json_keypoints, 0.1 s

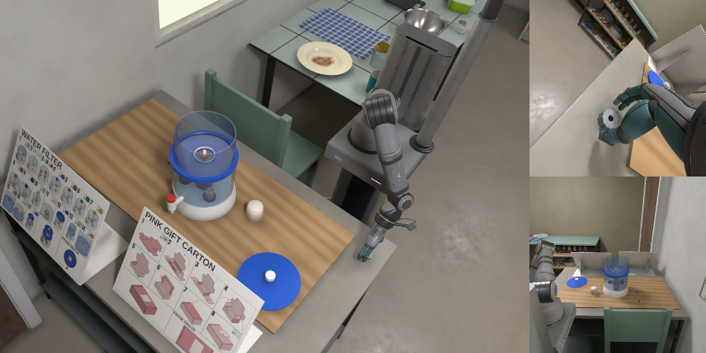R 362 225 25, 0 0 -100, 100 -9 0, 50, tips 13 8 104, 20 72 105, 5 71 105. Base. Camera 1317 350 1317, -57 -34 -75, -61 78 11
{"arm": {"points": [362.5, 225.0, 145.1, 327.1, 227.7, 25.2, 397.2, 221.7, 25.0], "thumb": [13.1, 8.5, 104.2], "index": [20.1, 71.6, 105.2], "middle": [5.1, 71.3, 105.2]}, "base": [0.0, 0.0, 0.000]}

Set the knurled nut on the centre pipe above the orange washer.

{"arm": {"points": [362.6, 224.4, 136.4, 329.8, 227.0, 16.5, 394.9, 221.3, 16.4], "thumb": [13.1, 11.5, 104.2], "index": [20.1, 69.6, 105.2], "middle": [5.1, 69.3, 105.2]}, "base": [0.1, 0.0, 0.000]}
